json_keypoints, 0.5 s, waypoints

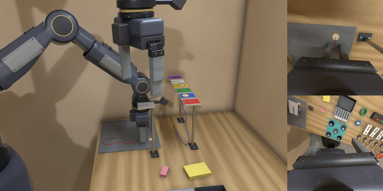R 423 -142 1172, 0 0 -100, 0 -100 0, 110. L 582 152 819, 0 0 -100, -45 -89 0, 26. Base. Camera 210 -537 1331, 45 80 -39, 86 -50 -4
{"right": {"points": [423.2, -141.5, 1292.4, 423.0, -76.6, 1172.4, 423.0, -206.6, 1172.5]}, "left": {"points": [582.2, 151.5, 939.1, 571.4, 131.3, 819.0, 592.1, 172.7, 819.1]}, "base": [0.0, 0.0, 0.000]}

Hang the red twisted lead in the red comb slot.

{"right": {"points": [422.8, -141.4, 1292.6, 422.6, -76.6, 1172.5, 422.7, -206.6, 1172.6]}, "left": {"points": [582.8, 150.4, 933.2, 573.7, 133.6, 813.2, 590.9, 167.7, 813.3]}, "base": [-0.1, 0.3, 0.000]}
